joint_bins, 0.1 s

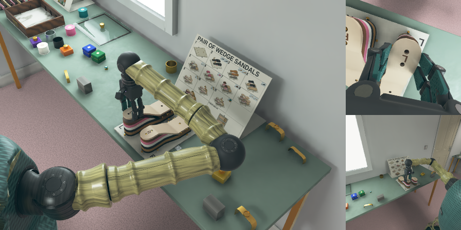R joints 101 75 95 127 -77 -101 98, 544 -355 124, -2 2 -100, 70 72 0, 57. Torso joints 477. Base. Camera -500 -602 1138, 71 6 -70, 8 -100 0

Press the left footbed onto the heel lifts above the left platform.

128 128 128 128 128 128 128 105 128 128 128 128
